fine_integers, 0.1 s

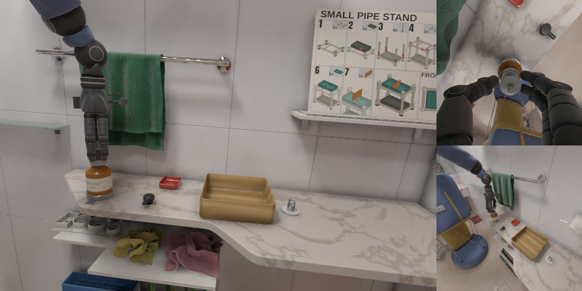R 475 240 141, 0 1 -100, 31 -95 -1, 41, tips 0 -32 176, 15 31 178, -15 32 178. Camera 702 -460 345, 17 95 -25, 98 -16 7
47497,24003,14127,-30962,-4969,-31,4108,0,-3213,17631,1517,3121,17835,-1517,3169,17842

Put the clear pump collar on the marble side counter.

47552,24043,14140,-31288,2123,-35,4089,0,-3222,17627,1517,3131,17828,-1517,3181,17836
